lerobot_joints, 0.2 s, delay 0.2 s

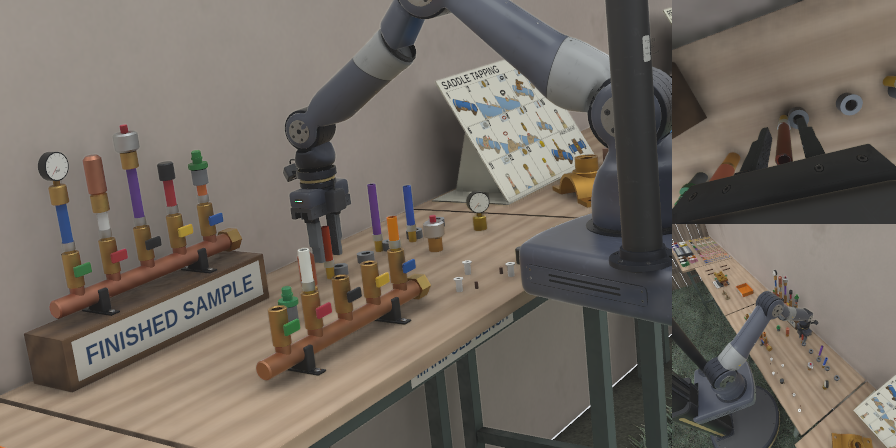R joints -23 60 65 0 55 8, 577 215 49, 0 0 -100, 25 -97 0, 38. Torso joints 507. Base. Camera -971 1297 562, 79 -57 -24, -60 -79 -13
{"j1.pos": -22.5, "j2.pos": 60.1, "j3.pos": 64.7, "j4.pos": 0.0, "j5.pos": 55.3, "j6.pos": 7.9, "grip.pos": 35, "t1.pos": 507.0, "forward.pos": 0.0, "left.pos": 0.0, "turn_left.pos": 0.0}

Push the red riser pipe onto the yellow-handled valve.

{"j1.pos": -22.5, "j2.pos": 60.2, "j3.pos": 64.7, "j4.pos": 0.0, "j5.pos": 55.3, "j6.pos": 8.4, "grip.pos": 0, "t1.pos": 507.0, "forward.pos": -0.1, "left.pos": -0.1, "turn_left.pos": 0.0}
